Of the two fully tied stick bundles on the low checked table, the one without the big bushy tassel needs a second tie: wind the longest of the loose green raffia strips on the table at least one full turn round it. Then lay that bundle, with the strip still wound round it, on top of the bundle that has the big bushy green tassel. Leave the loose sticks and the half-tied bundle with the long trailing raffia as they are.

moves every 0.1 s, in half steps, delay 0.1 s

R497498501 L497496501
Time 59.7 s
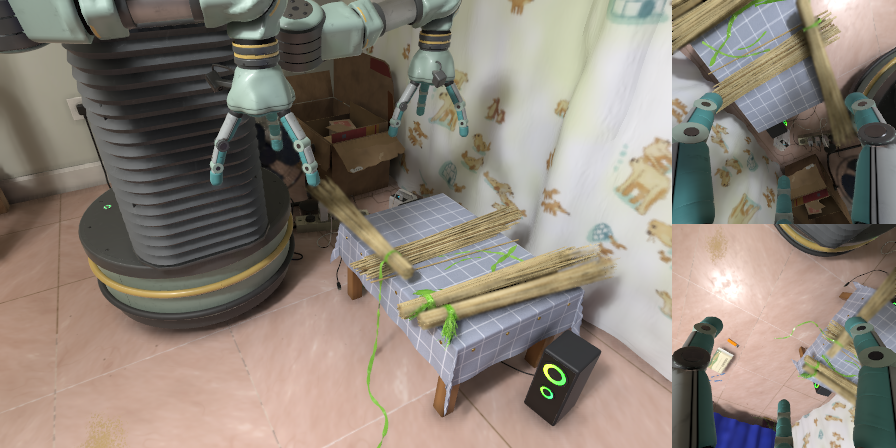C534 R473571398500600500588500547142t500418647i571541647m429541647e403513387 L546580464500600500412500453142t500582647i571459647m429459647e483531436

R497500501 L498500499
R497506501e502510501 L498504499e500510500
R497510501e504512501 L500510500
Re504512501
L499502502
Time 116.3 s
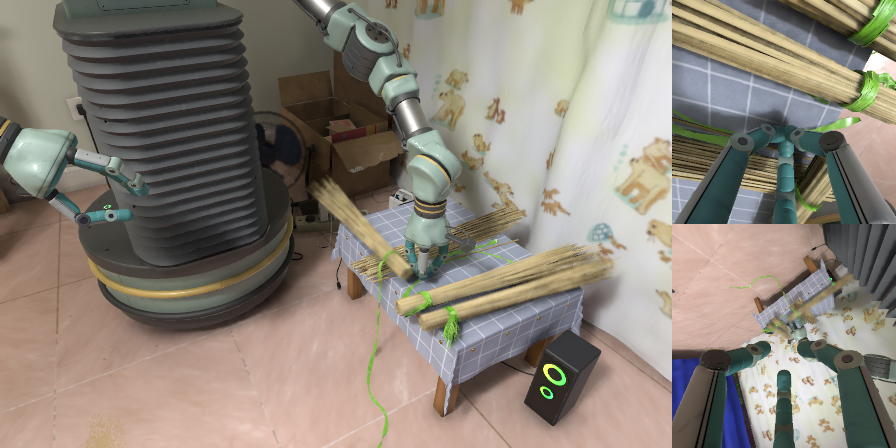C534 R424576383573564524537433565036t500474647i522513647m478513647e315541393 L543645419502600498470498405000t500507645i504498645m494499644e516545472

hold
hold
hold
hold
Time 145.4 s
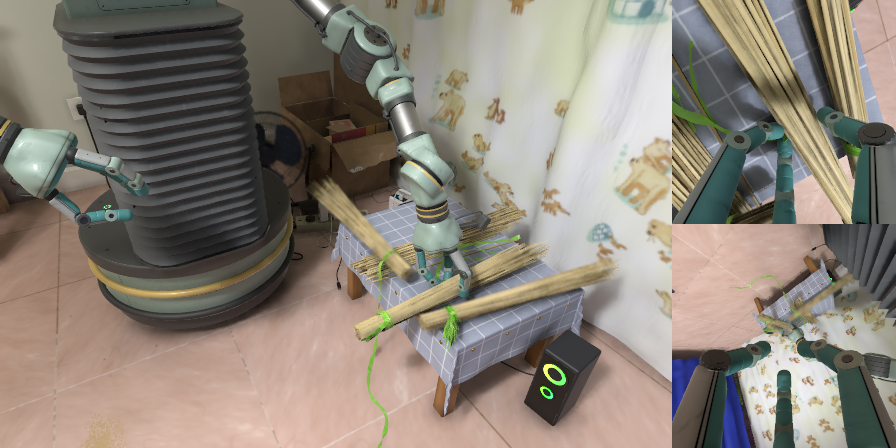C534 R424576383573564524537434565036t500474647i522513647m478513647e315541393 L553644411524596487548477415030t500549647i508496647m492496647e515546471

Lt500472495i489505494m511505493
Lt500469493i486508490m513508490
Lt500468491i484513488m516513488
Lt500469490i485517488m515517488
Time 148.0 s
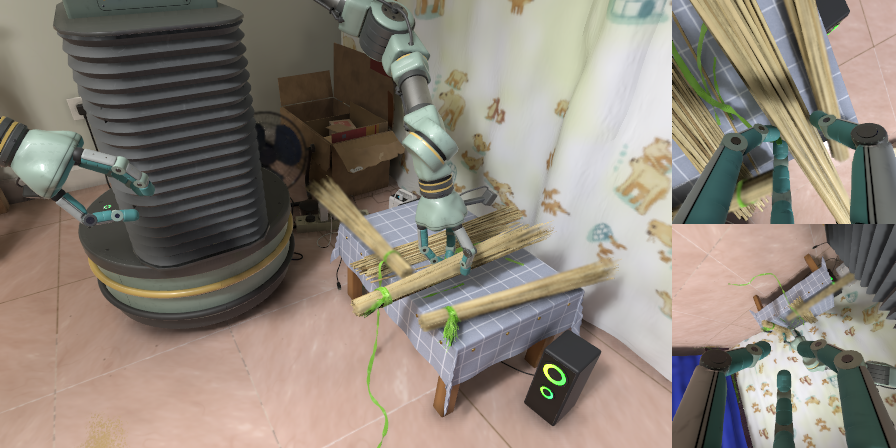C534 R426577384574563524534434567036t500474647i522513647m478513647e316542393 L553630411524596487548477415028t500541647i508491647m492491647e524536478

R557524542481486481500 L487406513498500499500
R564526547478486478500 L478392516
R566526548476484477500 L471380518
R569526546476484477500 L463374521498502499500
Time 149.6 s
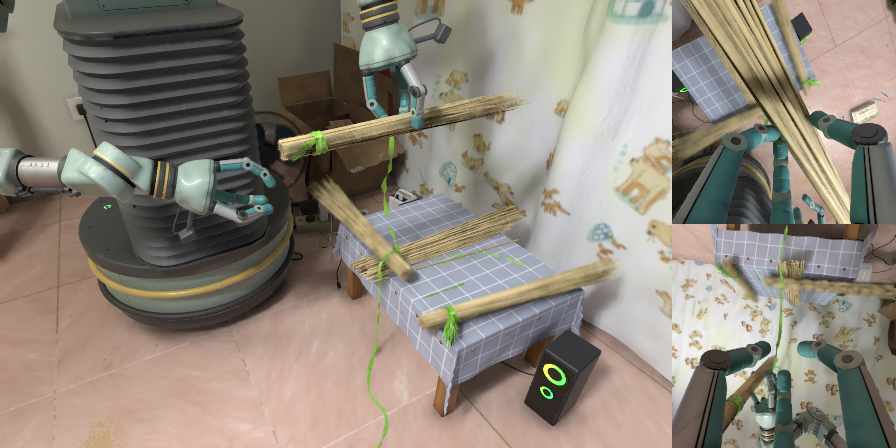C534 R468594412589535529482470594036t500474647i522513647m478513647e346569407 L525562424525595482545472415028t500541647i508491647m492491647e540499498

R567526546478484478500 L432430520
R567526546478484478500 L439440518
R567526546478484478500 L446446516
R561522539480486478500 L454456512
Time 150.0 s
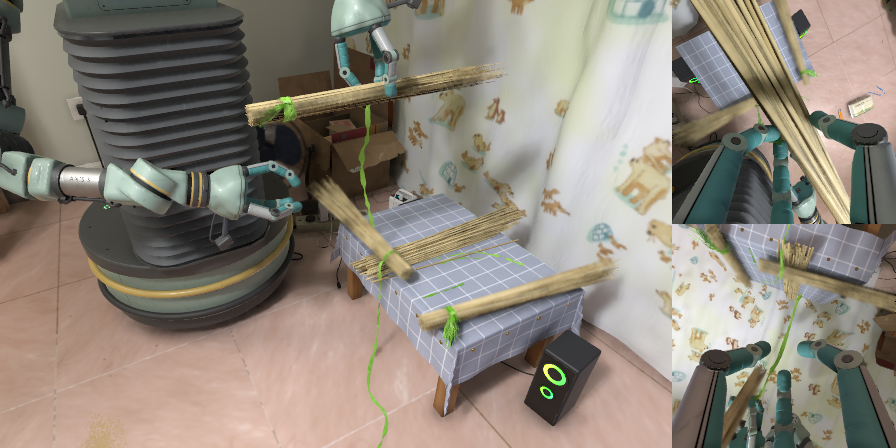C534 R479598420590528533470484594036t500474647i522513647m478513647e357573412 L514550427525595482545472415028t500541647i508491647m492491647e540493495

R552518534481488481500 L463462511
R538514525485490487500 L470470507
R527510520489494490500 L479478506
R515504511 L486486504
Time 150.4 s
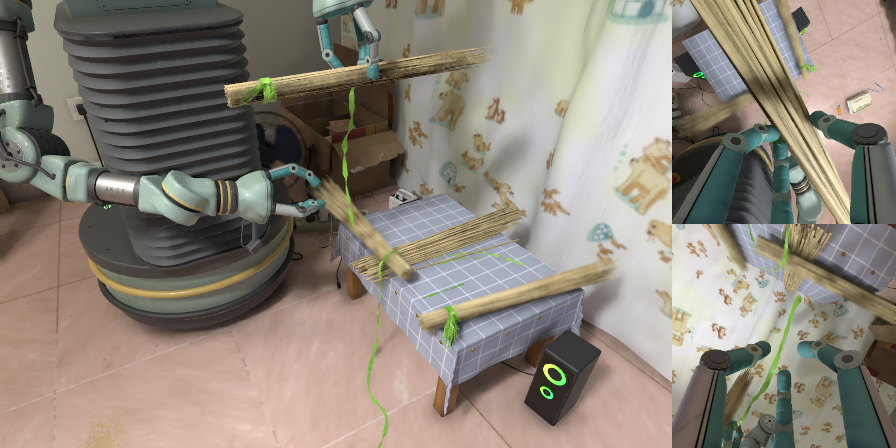C534 R488602426590522538462497593036t500474647i522513647m478513647e367576419 L508544429525595482545472415028t500541647i508491647m492491647e539490492

hold
hold
hold
hold
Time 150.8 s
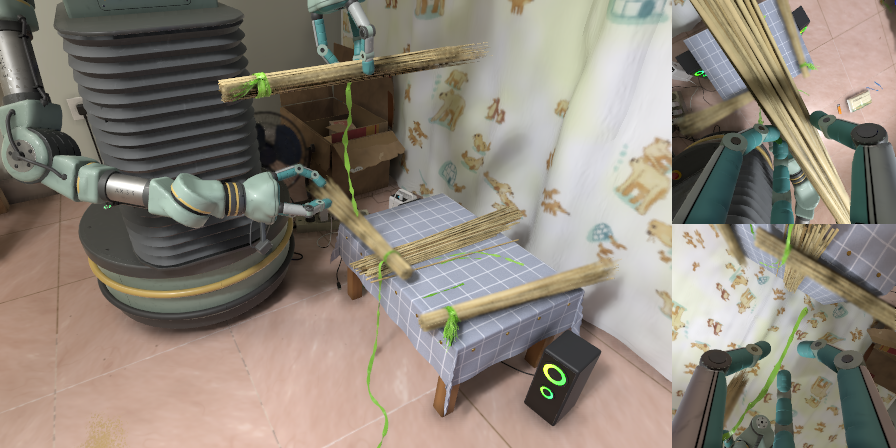C534 R490603427590520538461500592036t500474647i522513647m478513647e370576420 L507543429525595483545473415028t500541647i508491647m492491647e539489491

hold
hold
R496496499
hold
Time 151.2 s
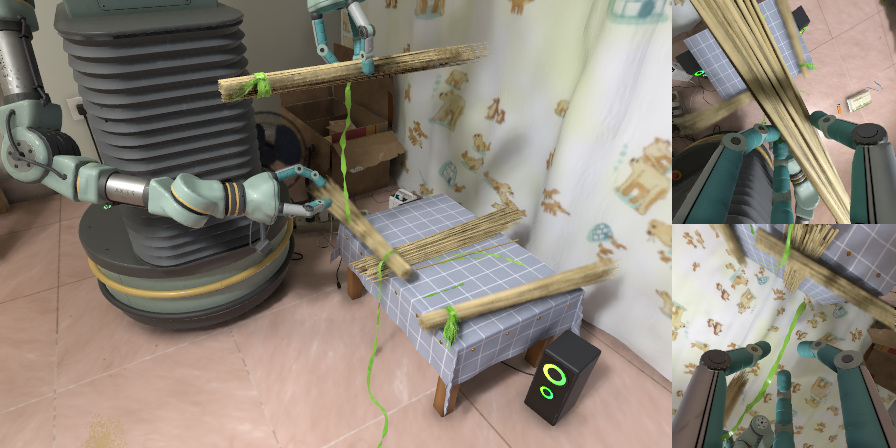C534 R490603427590520538461500592036t500474647i522513647m478513647e370576420 L507543429525595483545473415028t500541647i508491647m492491647e539489491

hold
hold
hold
hold
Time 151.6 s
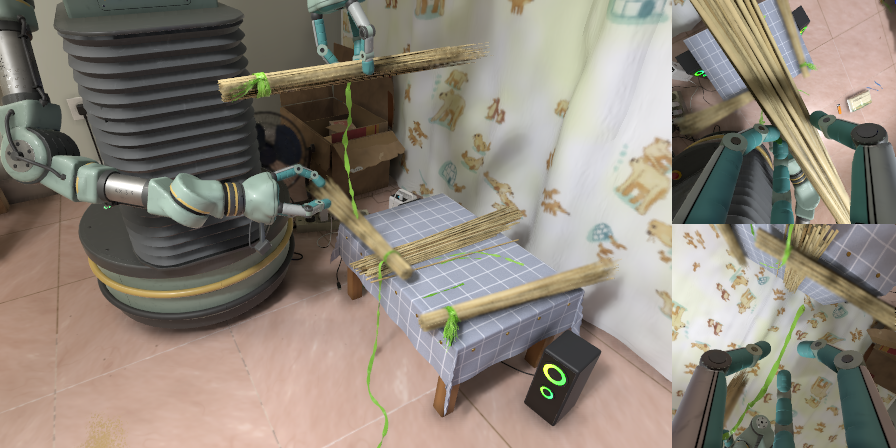C534 R490603427590520538461500592036t500474647i522513647m478513647e369576420 L507543429525595483545473415028t500541647i508491647m492491647e539489491

hold
hold
hold
hold
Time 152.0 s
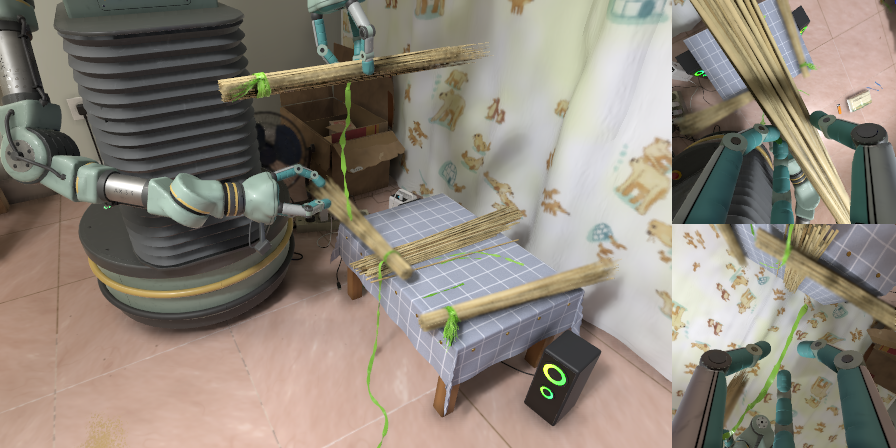C534 R490603427590520538461500592036t500474647i522513647m478513647e369576420 L507543429525595483545473415028t500541647i508491647m492491647e539489491

hold
hold
hold
hold
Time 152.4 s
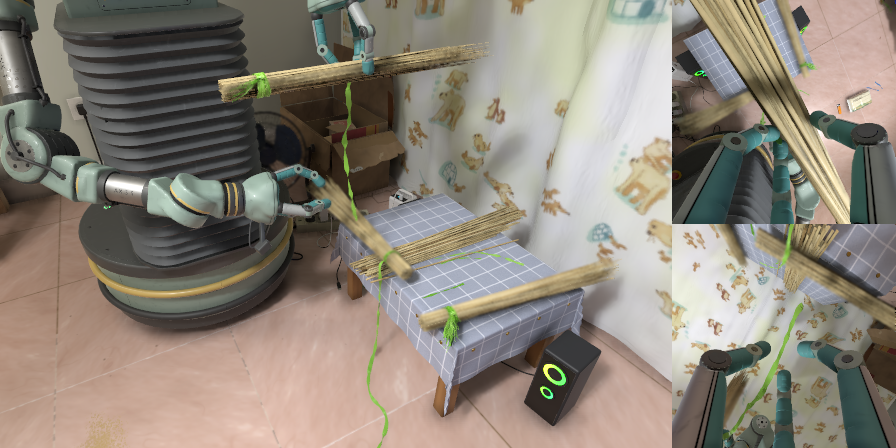C534 R490603427590520538461500592036t500474647i522513647m478513647e369576420 L507543429525595483545473415028t500541647i508491647m492491647e539489491

hold
hold
hold
hold
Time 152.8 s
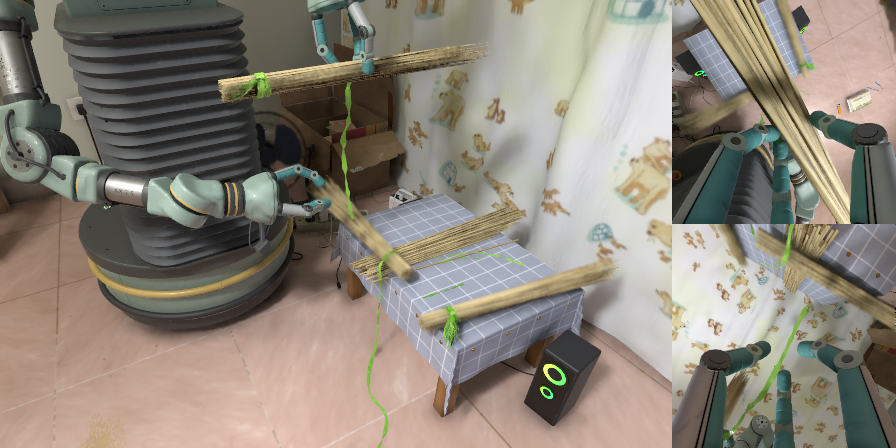C534 R490603427590520538461500592036t500474647i522513647m478513647e369576420 L507543429525595483545473415028t500541647i508491647m492491647e539489491

hold
hold
hold
hold
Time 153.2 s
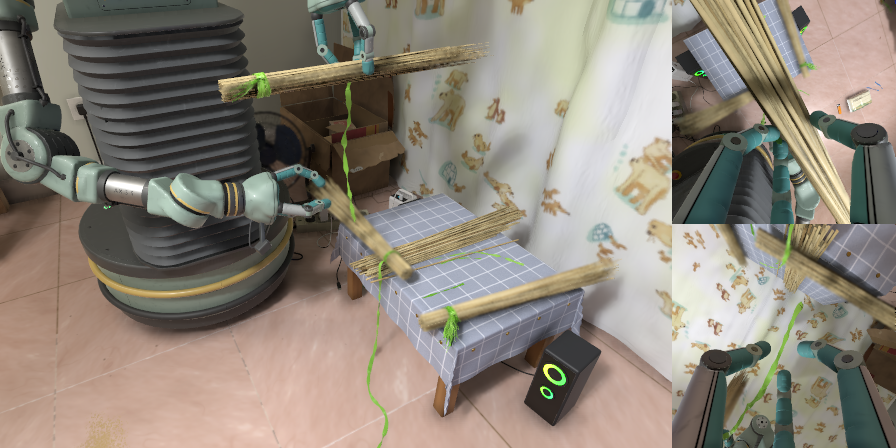C534 R490603427590520538461500592036t500474647i522513647m478513647e369576420 L507543429525595483545473415028t500541647i508491647m492491647e539489491

hold
hold
hold
hold
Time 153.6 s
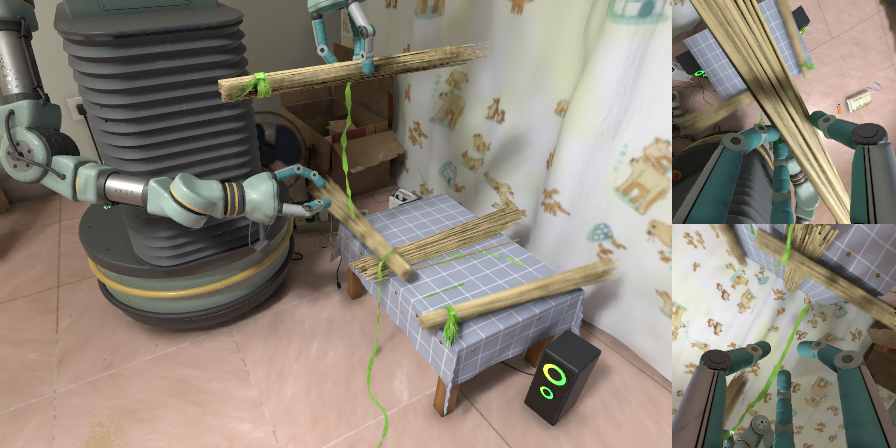C534 R490603427590520538461500592036t500474647i522513647m478513647e369576420 L507543429525595483545473415028t500541647i508491647m492491647e539489491

hold
hold
hold
hold
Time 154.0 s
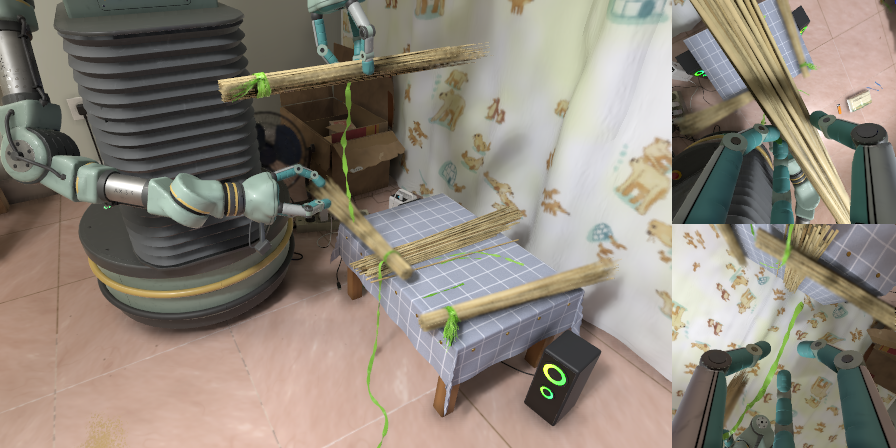C534 R490603427590520538461500592036t500474647i522513647m478513647e369576420 L507543429525595483545473415028t500541647i508491647m492491647e539489491

hold
hold
hold
hold
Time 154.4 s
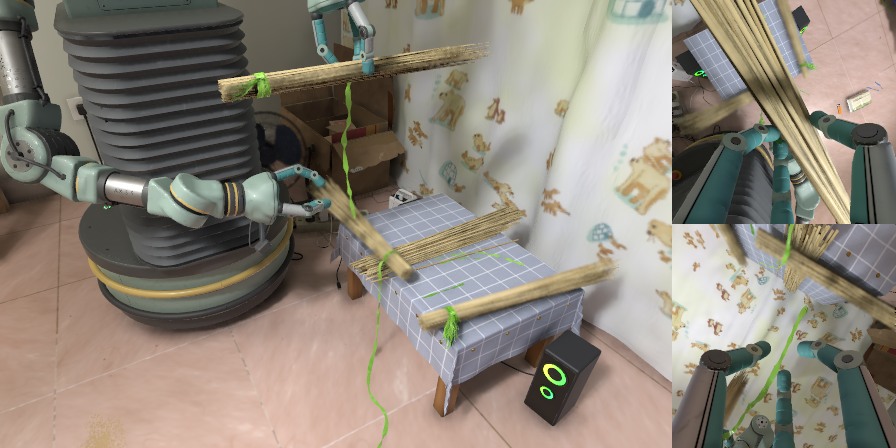C534 R490603427590520538461500592036t500474647i522513647m478513647e369576420 L507543429525595483545473415028t500541647i508491647m492491647e539489491

hold
hold
hold
hold
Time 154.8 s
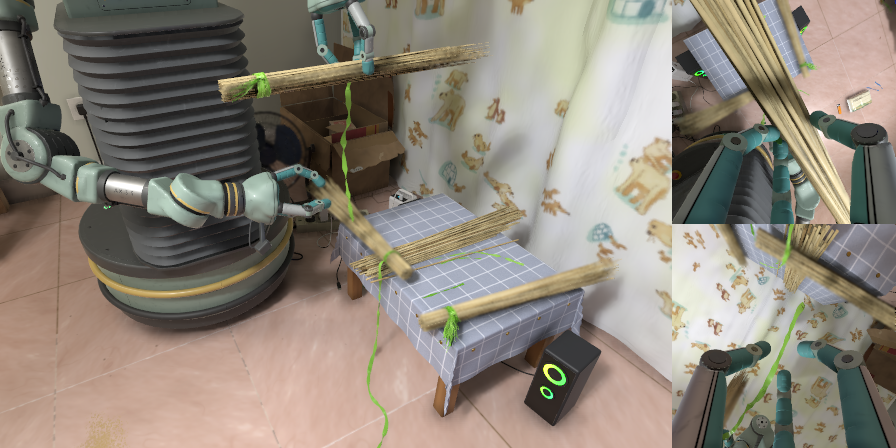C534 R490603427590520538461500592036t500474647i522513647m478513647e369576420 L507543429525595483545473415028t500541647i508491647m492491647e539489491

hold
hold
hold
hold
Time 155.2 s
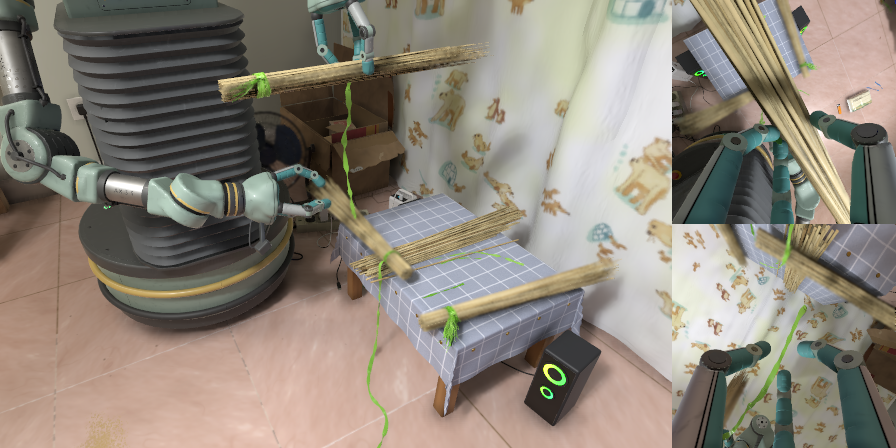C534 R490603427590520538461500592036t500474647i522513647m478513647e369576420 L507543429525595483545473415028t500541647i508491647m492491647e539489491

hold
hold
hold
hold
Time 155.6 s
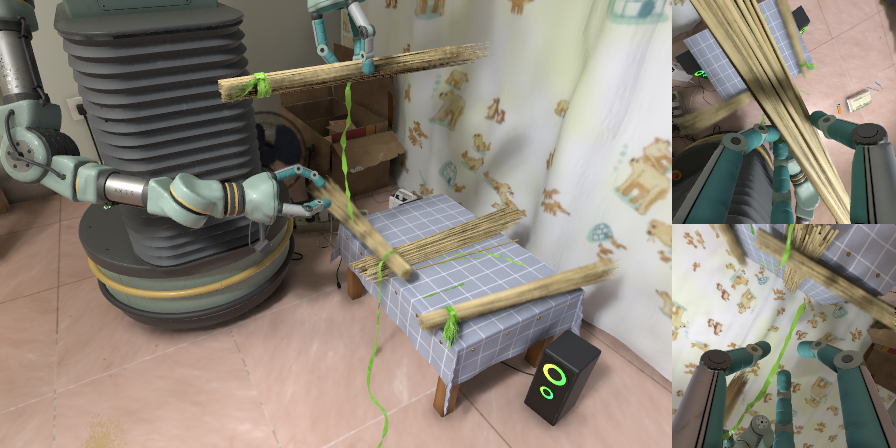C534 R490603427590520538461500592036t500474647i522513647m478513647e369576420 L507543429525595483545473415028t500541647i508491647m492491647e539489491

hold
hold
hold
hold
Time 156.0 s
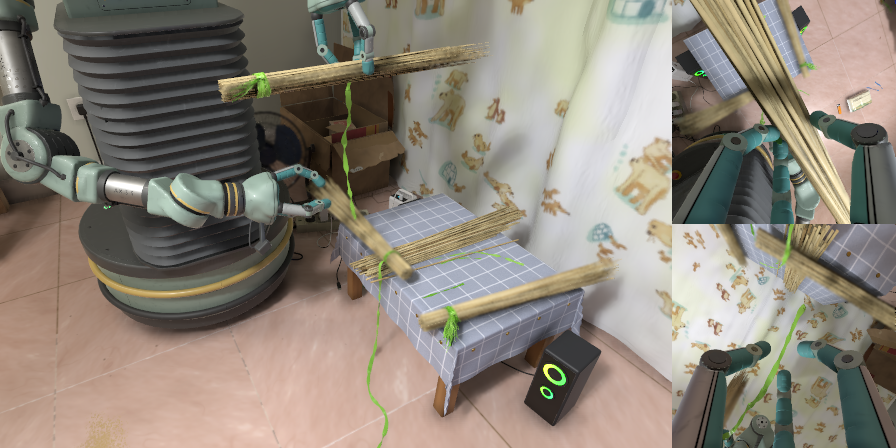C534 R490603427590520538461500592036t500474647i522513647m478513647e369576420 L507543429525595483545473415028t500541647i508491647m492491647e539489491

hold
hold
hold
hold
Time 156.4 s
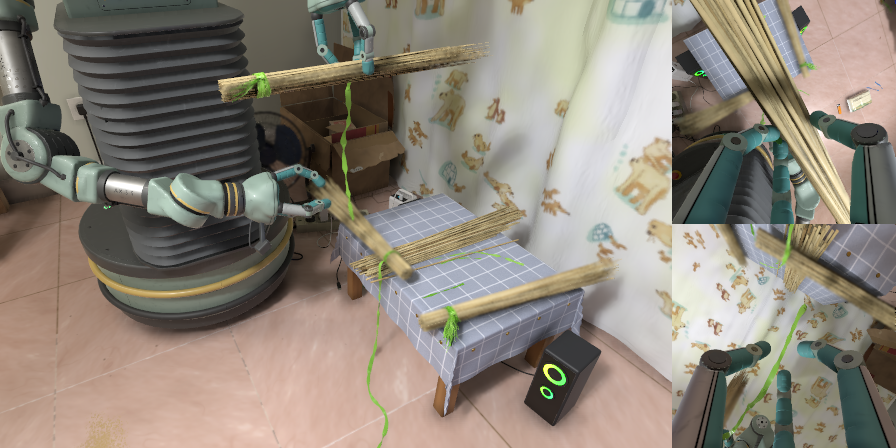C534 R490603427590520538461500592036t500474647i522513647m478513647e369576420 L507543429525595483545473415028t500541647i508491647m492491647e539489491

hold
hold
Re503492486
Re501484471
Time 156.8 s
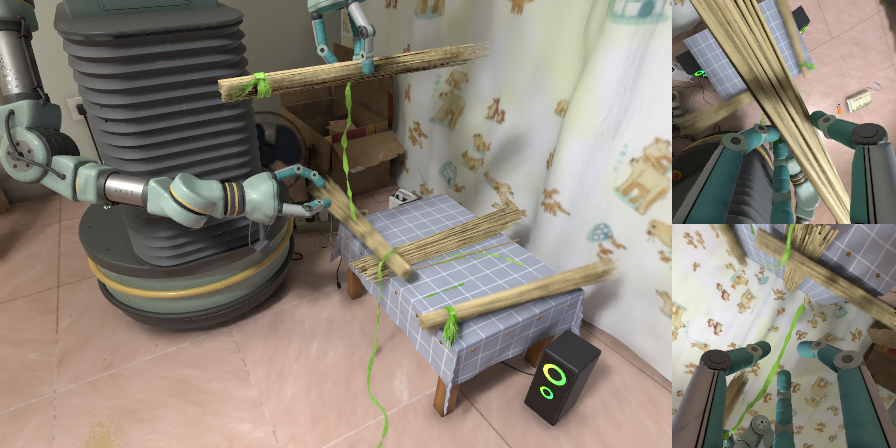C534 R490603427590520538461500592036t500474647i522513647m478513647e369576420 L507543429525595483545473415028t500541647i508491647m492491647e539489491

Re501476460
Re502474456
Re504474457
R498498499e505474460
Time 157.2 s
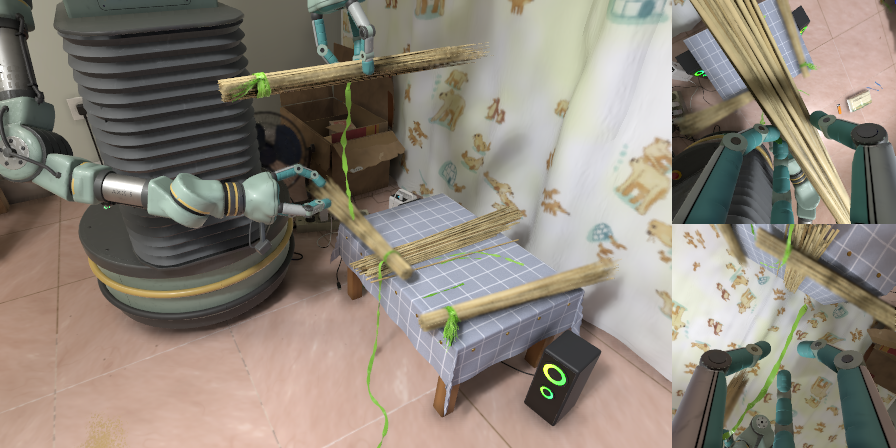C534 R490602427590520538461500592036t500474647i522513647m478513647e369573415 L507543429525595483545473415028t500541647i508491647m492491647e539489491

Re508474465
R501496503
R510496508e516484484
R520496517
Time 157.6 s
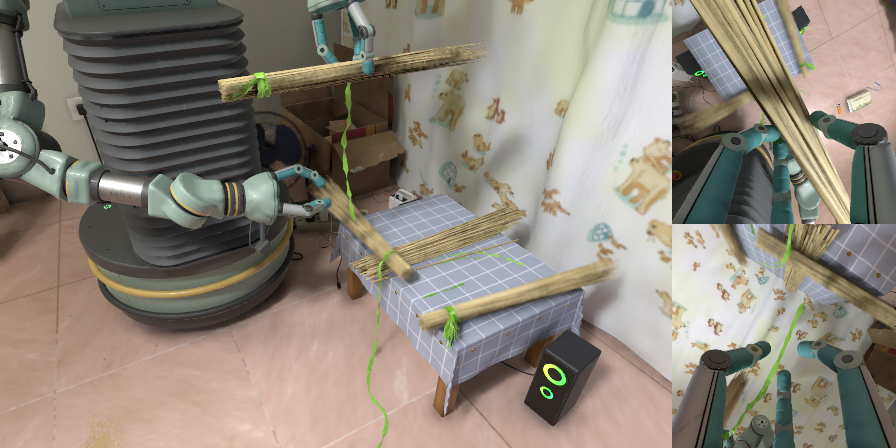C534 R490602427590520538461500592036t500474647i522513647m478513647e370569409 L507543429525595483545473415028t500541647i508491647m492491647e539489491

R533494528
R542496533
R550498534
R550502527
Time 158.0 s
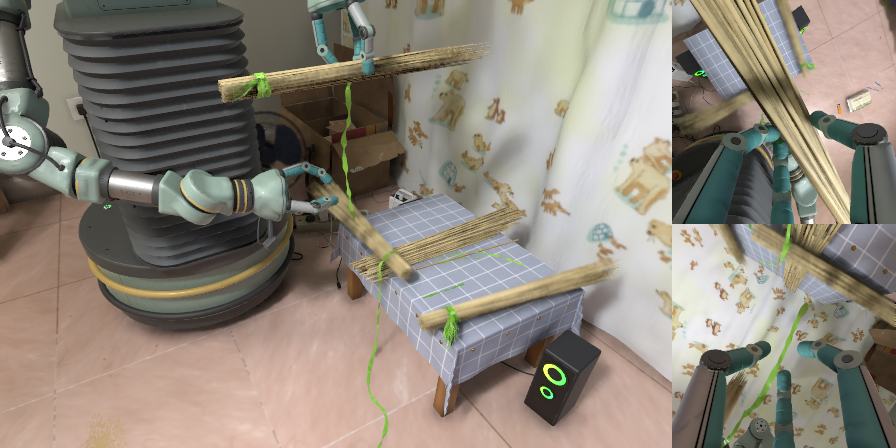C534 R494602430590520538461500592036t500474647i522513647m478513647e374568409 L507543429525595483545473415028t500541647i508491647m492491647e539489491

R544504521
R531504515
R518502510
hold
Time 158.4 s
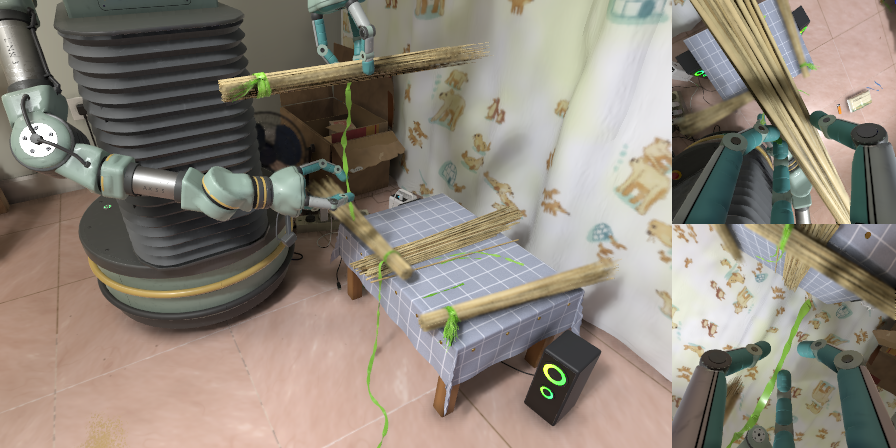C534 R502603434590520538461500592036t500474647i522513647m478513647e382569413 L507543429525595483545473415028t500541647i508491647m492491647e539489491

hold
hold
hold
hold
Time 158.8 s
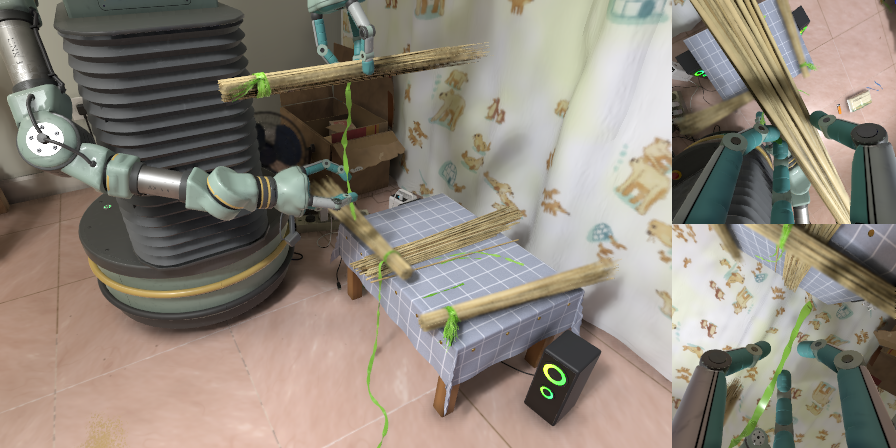C534 R503604434590520538461500592036t500474647i522513647m478513647e383569414 L507543429525595483545473415028t500541647i508491647m492491647e539489491

hold
hold
Rt500506500i495497500m505497500
hold
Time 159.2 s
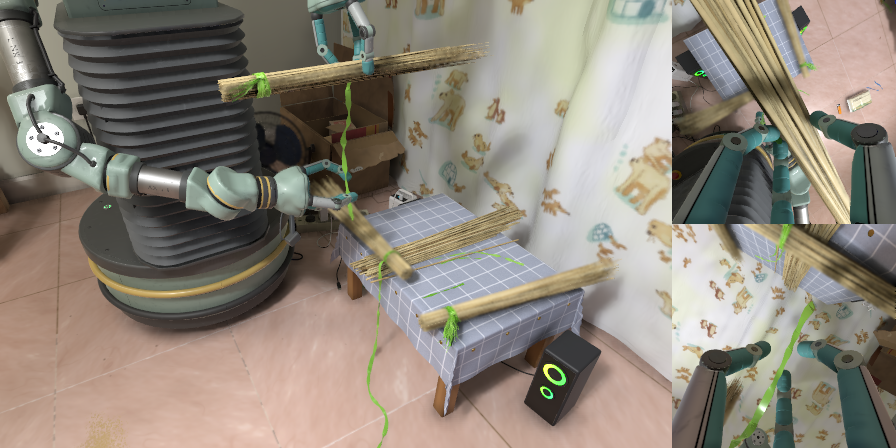C534 R503604435590520538461500592036t500474647i522513647m478513647e383569414 L507543429525595483545473415028t500541647i508491647m492491647e539489491

Rt500506500i495497500m505497500
Rt500506500i495497500m505497500
Rt500506500i495497500m505497500
Rt500506500i495497500m505497500
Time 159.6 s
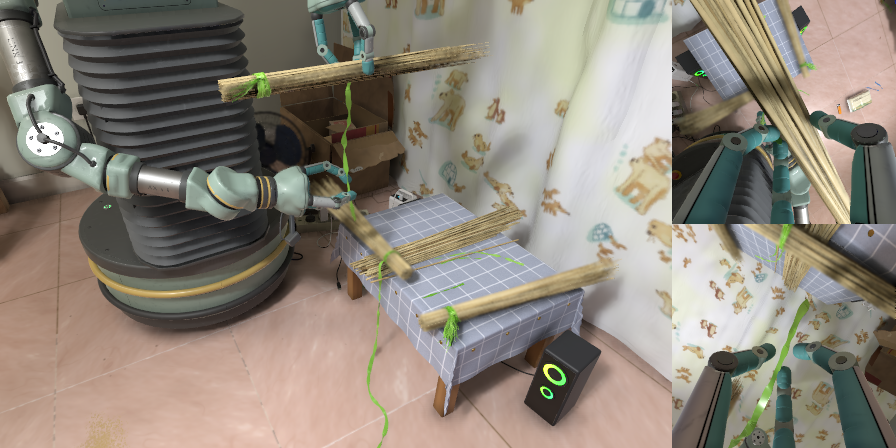C534 R503604435590520538461500592023t500481647i517510647m483510647e383569414 L507543429525595483545473415028t500541647i508491647m492491647e539489491

Rt500506499i495497499m505497499
Rt500506499i495497499m505497499
Rt500505500i495497500m505497500
Rt500504500i496497500m504497500
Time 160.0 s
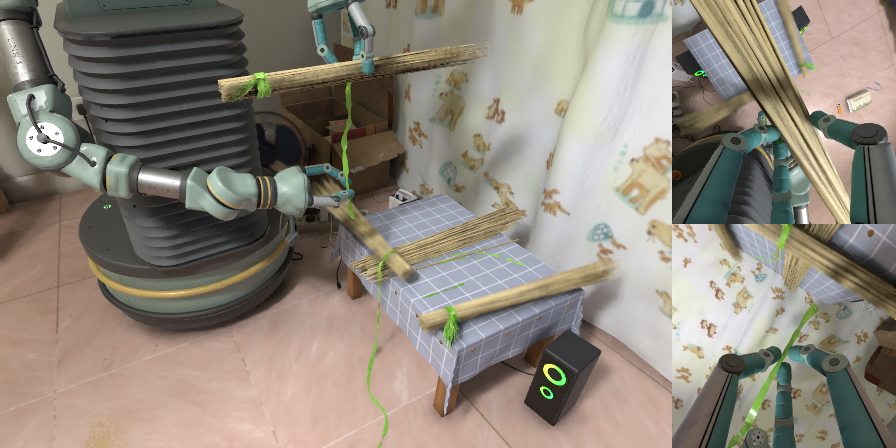C534 R503604435590520538461500592009t500489646i511507647m489507647e383569414 L507543429525595483545473415028t500541647i508491647m492491647e539489491

Rt500505500i496497500m505497500
Rt500506499i495497499m506496499
Rt500507499i495497500m506496499
Rt500506499i495497500m503498499
